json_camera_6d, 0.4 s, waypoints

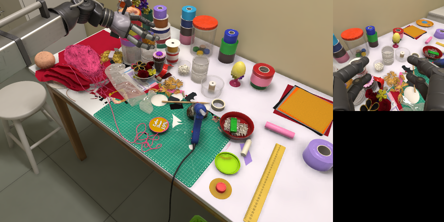R -54 -268 916, 86 20 48, 20 72 -67, 70, tips 18 -43 147, 18 43 147, -18 43 146, -18 -43 147. Camera 729, 2 -67 -74
{"arm": {"position": [-0.054, -0.268, 0.916], "rotation": [0.476, -0.668, -0.572, 0.201, 0.716, -0.668], "gripper": 0.070, "thumb": [0.018, -0.043, 0.147], "index": [0.018, 0.043, 0.147], "middle": [-0.018, 0.043, 0.146], "ring": [-0.018, -0.043, 0.147]}}

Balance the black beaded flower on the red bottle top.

{"arm": {"position": [-0.123, -0.299, 0.950], "rotation": [0.490, -0.665, -0.564, 0.193, 0.714, -0.673], "gripper": 0.070, "thumb": [0.018, -0.043, 0.147], "index": [0.018, 0.043, 0.147], "middle": [-0.018, 0.043, 0.146], "ring": [-0.018, -0.044, 0.147]}}
